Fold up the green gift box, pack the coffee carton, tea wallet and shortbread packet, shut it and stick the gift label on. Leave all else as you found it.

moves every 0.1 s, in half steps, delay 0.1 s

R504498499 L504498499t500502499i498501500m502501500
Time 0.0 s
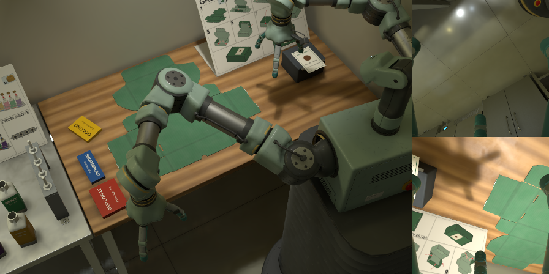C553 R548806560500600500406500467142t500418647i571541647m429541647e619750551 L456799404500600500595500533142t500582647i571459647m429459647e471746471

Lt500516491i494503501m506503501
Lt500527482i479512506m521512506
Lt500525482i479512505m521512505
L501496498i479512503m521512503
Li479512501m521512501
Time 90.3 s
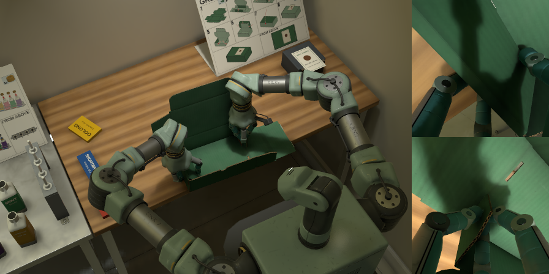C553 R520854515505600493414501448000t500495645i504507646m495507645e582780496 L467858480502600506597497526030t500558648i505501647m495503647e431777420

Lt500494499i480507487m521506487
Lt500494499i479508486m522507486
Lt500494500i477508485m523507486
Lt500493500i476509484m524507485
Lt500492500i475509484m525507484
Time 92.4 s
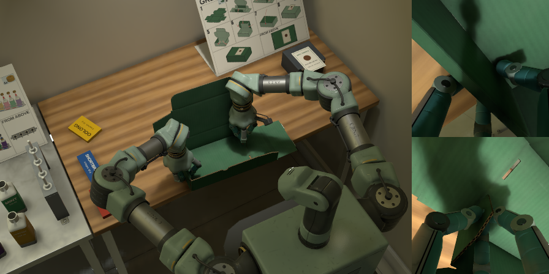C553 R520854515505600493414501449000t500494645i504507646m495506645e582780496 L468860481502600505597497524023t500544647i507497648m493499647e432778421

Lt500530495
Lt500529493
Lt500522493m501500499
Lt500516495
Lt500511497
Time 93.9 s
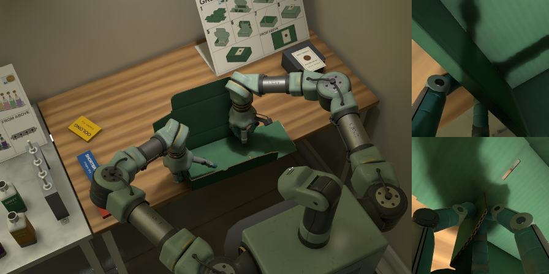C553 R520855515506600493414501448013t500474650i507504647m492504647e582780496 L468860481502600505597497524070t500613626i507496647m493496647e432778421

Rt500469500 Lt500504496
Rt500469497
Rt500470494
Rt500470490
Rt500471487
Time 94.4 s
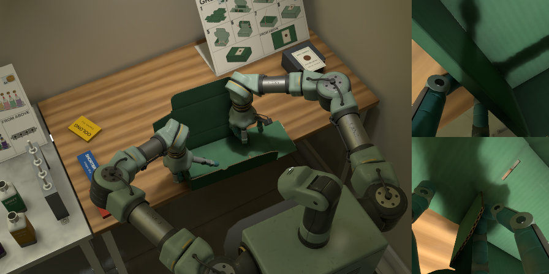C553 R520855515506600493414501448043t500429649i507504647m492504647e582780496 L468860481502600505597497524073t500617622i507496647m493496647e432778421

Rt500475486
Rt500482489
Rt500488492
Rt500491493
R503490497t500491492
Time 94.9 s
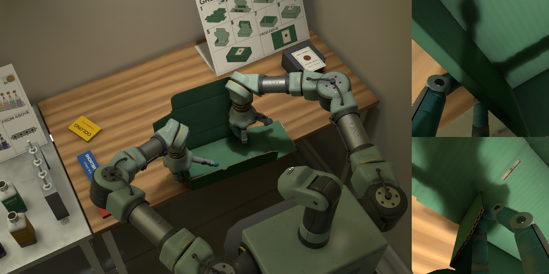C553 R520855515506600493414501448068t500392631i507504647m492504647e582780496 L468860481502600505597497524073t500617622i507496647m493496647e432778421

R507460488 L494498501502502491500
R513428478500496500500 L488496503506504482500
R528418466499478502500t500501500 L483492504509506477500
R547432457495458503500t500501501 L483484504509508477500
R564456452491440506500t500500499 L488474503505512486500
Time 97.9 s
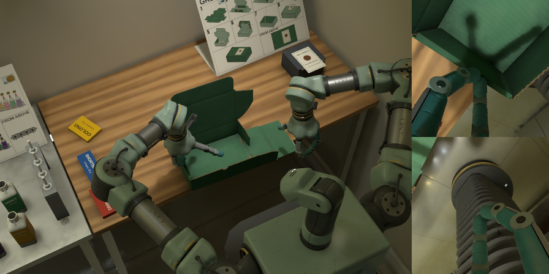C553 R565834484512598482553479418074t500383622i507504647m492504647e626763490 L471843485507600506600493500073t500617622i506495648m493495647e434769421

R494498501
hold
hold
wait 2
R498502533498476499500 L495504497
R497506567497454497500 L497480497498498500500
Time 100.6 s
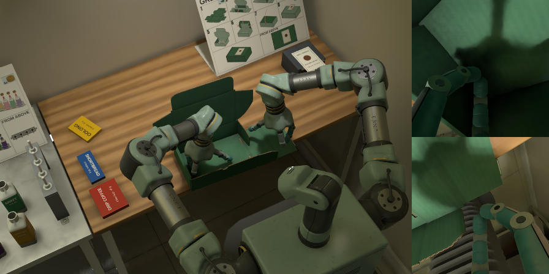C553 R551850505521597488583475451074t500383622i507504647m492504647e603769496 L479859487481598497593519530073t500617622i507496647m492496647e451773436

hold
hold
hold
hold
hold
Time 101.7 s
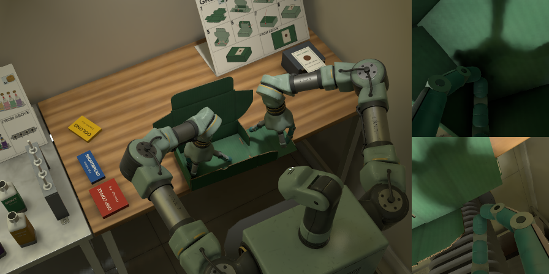C553 R552850505521597488583476451074t500383622i507504647m492504647e604769496 L478859487481598497593519530073t500617622i507496647m492496647e450774436

R495498497500498500500 L506524500497498511500
R493498496 L506524500497498511500
R475498484 L504518499
R452498473 Lt500499501i500501499m501502500
R434498476 Li499502498m501503500
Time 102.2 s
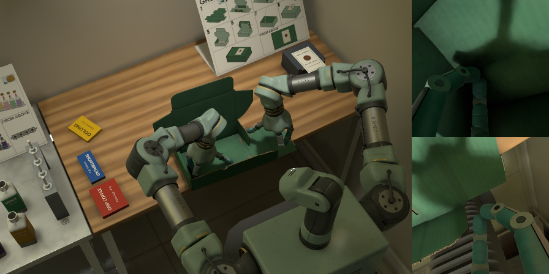C553 R548850503521597488584476451074t500383622i507504647m492504647e600769496 L479861487476597496592524531074t500618622i507495647m493495647e454775439

R426498484 Lt500498502m501504500
R424500503 Li499501499m500505500
R429500514 Lt500498502i499500500m500507499
R451500517 L500518498498500507500
R482498509
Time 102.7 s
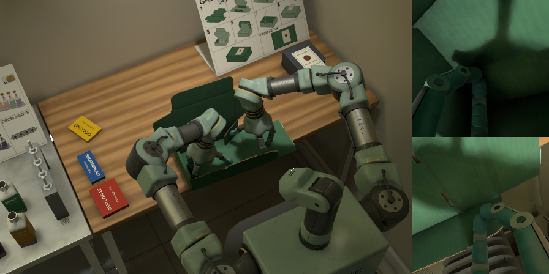C553 R533850503522597488584475451073t500383623i508504647m493504647e586771496 L479861487477597496592523531073t500617623i507497646m493494647e454775439

R536498495
R583496487 L501518498
R610480501
R614464516
R605454498500508500500
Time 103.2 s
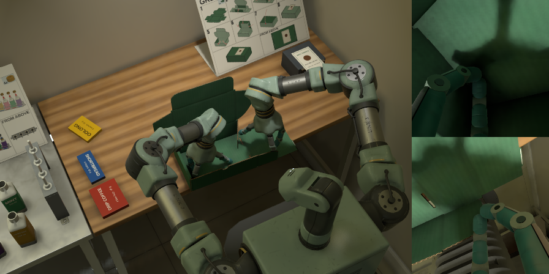C553 R545848503521597488584476451074t500383622i508504647m493504647e596769496 L479861487477597496592523531073t500617623i507497646m493494647e454775439

R595452459498514499500
R585454422497520497500
R576462402497524497500
R553480385500528498500
R528500375500532500500
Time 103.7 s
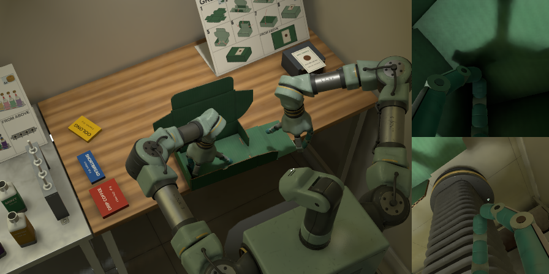C553 R565839488520597485576475440074t500383622i508504647m493504647e621763492 L479861487477597497592523531073t500617623i507497646m493495646e454775439

R507514368500534500500
R501518374500534500500
R497514410498524500500
hold
hold
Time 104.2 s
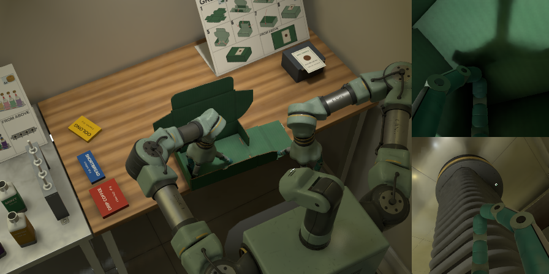C553 R566842466516597482563476426074t500383622i508504647m493504647e623769493 L479861487477597497592523531072t500617623i507497646m493495646e454775439

hold
R500498500500500500500
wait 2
R498526507
R493554514
R490576519
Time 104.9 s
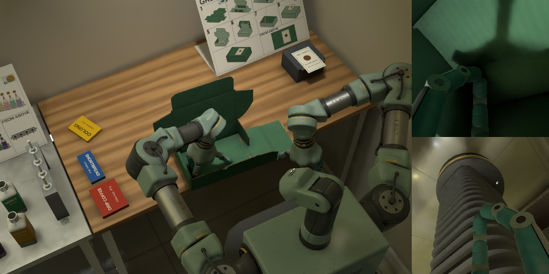C553 R566846467516597481562476426074t500383622i508504647m493504647e623771493 L479861487477597497592523531072t500617623i507497646m494496646e454775439

R488576524
R479556538e480526509
R469530556e471508507
R459510566500496500500
R455502567500488500500
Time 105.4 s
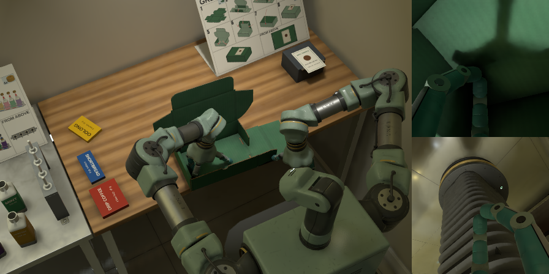C553 R561856476516597481563475426073t500383623i508504647m493504647e617777495 L479861487477597497592523531072t500617623i507497646m494496646e453775439

R454498563500476498500
R457498559500462498500
R462496553499450496500
R469496547497442497500t500499499
R476498543499438496500
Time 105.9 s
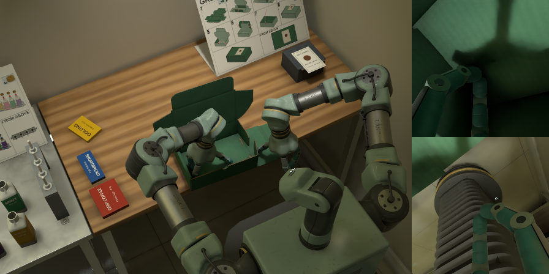C553 R553856487522596484578473443073t500383623i508504647m493504647e607774496 L479861487477597497592523531072t500617623i507497646m494496646e453775439

R482500542500436498500
R483500539500436498500
R483500539500436498500
R483500537500436498500
R480500534501436498500
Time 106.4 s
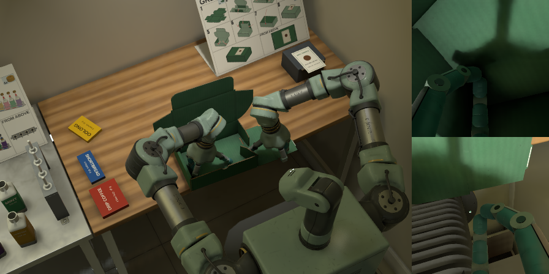C553 R549857498529596497595471489074t500383622i508504647m493504647e595769496 L479861487477597497592523531072t500617623i507497646m494496646e454775439

R477500531502436500500
R475500529500436500500
R474502525500436500500
R474502521500440500500
R483500513500458500500
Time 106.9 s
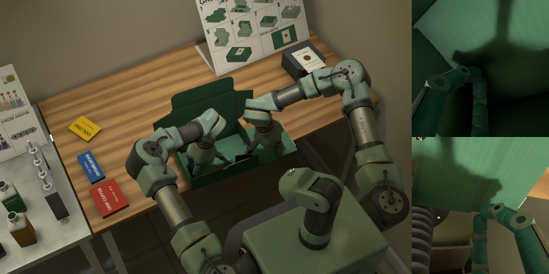C553 R545857504528596509591471529074t500383622i508504647m493504647e590767495 L479861487477597497592523531072t500617623i507497646m494496646e454775439

R495498505500482500500
R522490505500518500500
R549482506500548500500
R572470498500568502500
R585466484499574504500
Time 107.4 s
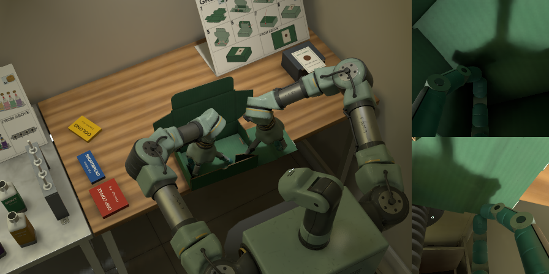C553 R549855505528596507593471521074t500383622i508504647m493504647e595766495 L479861487477597497592523531072t500617623i507497646m494496646e454775439

R591470462501576510500
R595480443502574514500
R593498427503570520500
R590516417506566523500
R579534416509566527500
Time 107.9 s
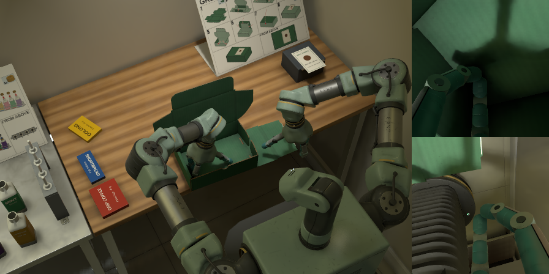C553 R569852493517598496594483469074t500383622i508504647m493504647e624768492 L479861487477597497592523531072t500617623i507497646m494496646e453775438

R568542419511568526500
R555548424515570525500
R542548431514568523500
R524534450510550516500
hold
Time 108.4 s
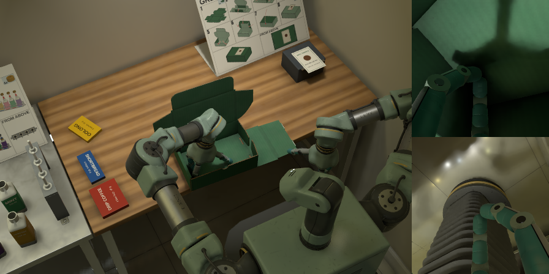C553 R580862478498600502570503428074t500383622i508504647m493504647e647781483 L479861487477597497592523531072t500617623i507497646m494496646e453775438

hold
hold
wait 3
R500498500
R500500502
hold
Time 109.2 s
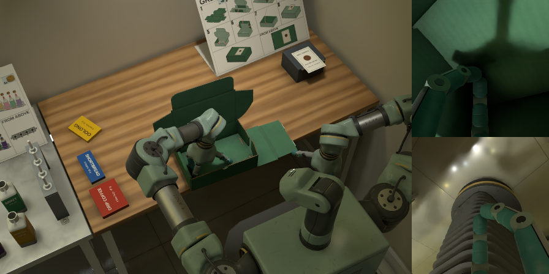C553 R580863477497600503567504426074t500383622i508504647m493504647e648782483 L479861487477597497592523531072t500617623i507497646m494496646e453775439

R500500500
hold
hold
R498532499505500503500e497514503 Le518510512
R498568499508500508500e497536503 Le518510512
R498594499511500510500
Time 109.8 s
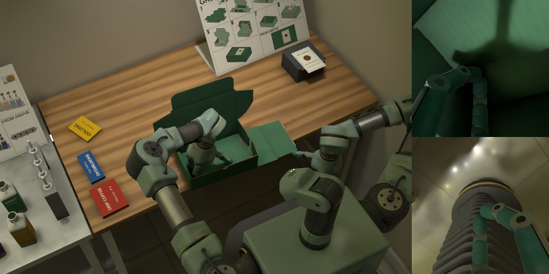C553 R580867477496600505567507426074t500383622i508504647m493504647e647784483 L479861487477597497592523531072t500617623i507497646m494496646e454775439

R497596503513500511500
R492570517511500510500
R486542533508500508500
R480520544506500507500
R479506547505500505500
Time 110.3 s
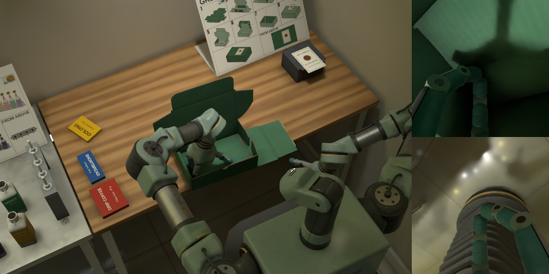C553 R578882482489599512566516426074t500383622i508504647m493504647e646793483 L479861487477597497592523531072t500617623i507497646m494496646e453775439

R489476538503496503500
R499442529502490501500e511460495
R505416521500484500500
R503408518500478498500
R501406518497474497500
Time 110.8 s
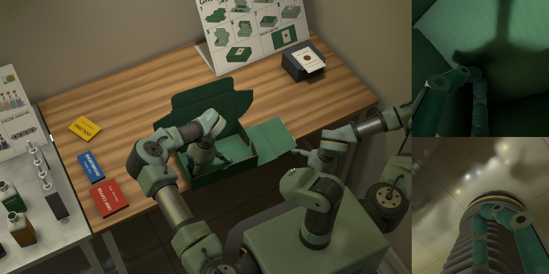C553 R577873488487598512570518431074t500383623i508504647m493504647e648788483 L479861487477597497592523531072t500617623i507497646m494496646e453775439

R493408520497468495500
R481414523494462491500
R468422527493458487500
R455434534492452484500
R446444539493448481500e409438540
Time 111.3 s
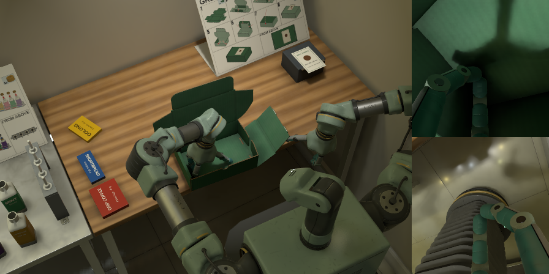C553 R573854494492600505588509454073t500384623i508504647m493504647e644774484 L479861487477597497592523531072t500617623i507497646m494496646e453775439

R444456546497444480500
R445464551501442481500
R448470555504442484500
R448474555506442484500
R448476553509442485500
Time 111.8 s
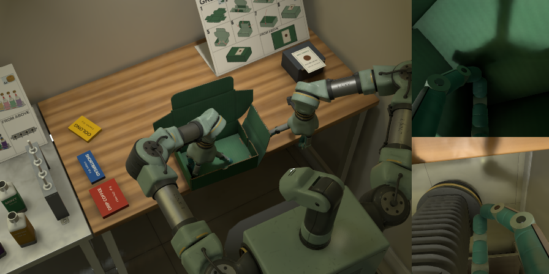C553 R563846505504600504600497494073t500384623i508504647m493504647e625764491 L479861487477597497592523531072t500617623i507497646m494496646e454775439

R448480548509444485500
R458488536508456490500
R468498521505472495500
R475506508504482499500
R478508504502488500500
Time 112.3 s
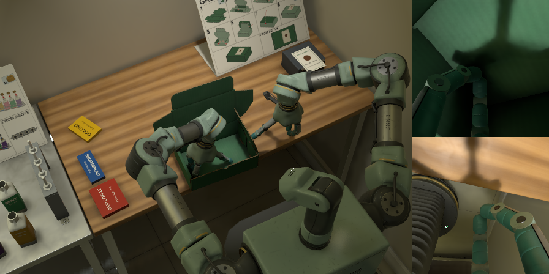C553 R555844513508599510597490523073t500384623i508504647m493504647e614760493 L479861487477597497592523531072t500617623i507497646m494496646e454775439

R480510501502488500500
R479510499501490498500
R479510499501490498500
R481510499501490498500
R482512501501490498500
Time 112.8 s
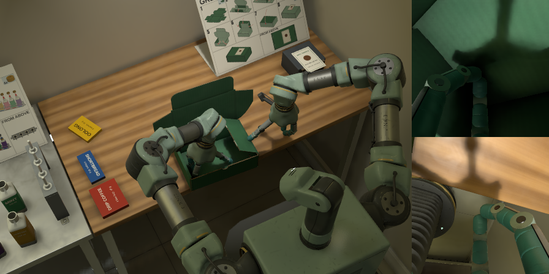C553 R551845514506599511595491531072t500385624i508504647m493504647e612761494 L479861487477597497592523531072t500617623i507497646m494496646e453775439

R484514500501490498500
R484516500501490496500
R485516500503492495500
R489514499
hold
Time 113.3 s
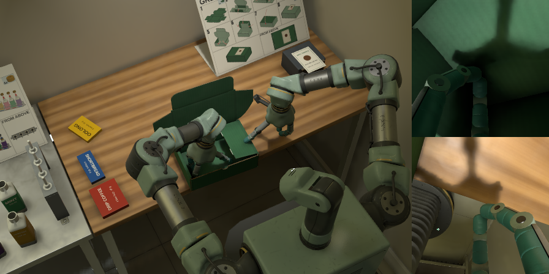C553 R548847514504599512593492537074t500382621i508504647m493504647e609763494 L479861487477597497592523531072t500617623i508497646m494496646e453775439

hold
R500504498501500496500
hold
hold
hold
R489506499500496498500
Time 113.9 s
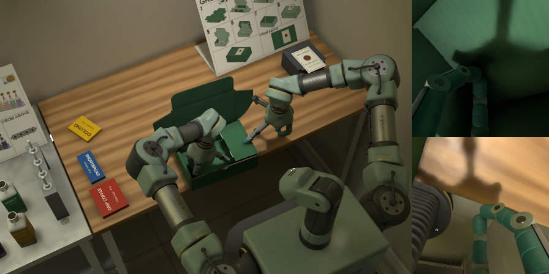C553 R548848514504599512592491537074t500382621i508504647m493504647e609763494 L479861487477597497592523531072t500617623i508497646m494496646e454775439

R477508498500490498500
R466510496500486500500
R464512495498486500500
R467516492497488503500
R473520490497490505500
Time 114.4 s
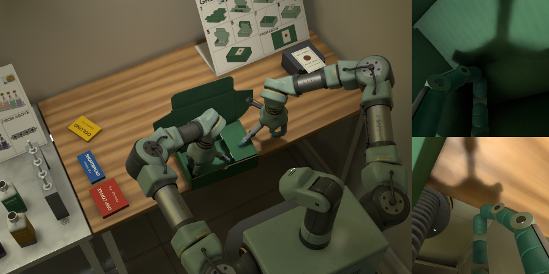C553 R541849514501599511589494545074t500382621i508504647m493504647e605765495 L479861487477597497592523531072t500617623i508497646m494496646e454775439

R476526488496492509500
R480526487496492509500
R487520489
R494510493499498502500
hold
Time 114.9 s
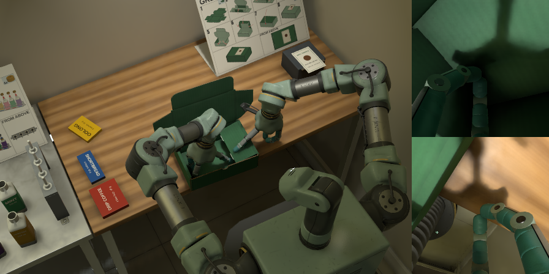C553 R537854512495600508587500549074t500382621i508504647m493504647e604769496 L479861487477597497592523531072t500617623i507497646m494496646e454775439

hold
hold
R498500499t500541526i496498500m504498500
R495502497
R495502497500500498500t500534518i496498499
R496504499t500517507i492496496m507497496
